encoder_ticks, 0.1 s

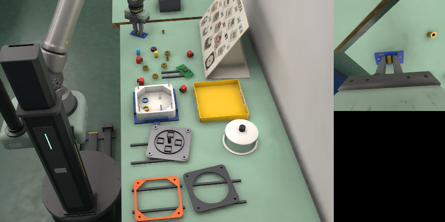R joints 41 34 2 93 -2 53 -7, 465 -354 816, 0 0 -100, -52 -85 0, 19. Torso joints 383. Base. Camera -1079 -398 1912, 67 -3 -74, -8 -100 -3
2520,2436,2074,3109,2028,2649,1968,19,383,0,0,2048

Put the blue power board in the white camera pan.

2521,2417,2073,3106,2031,2670,1969,0,383,0,0,2048
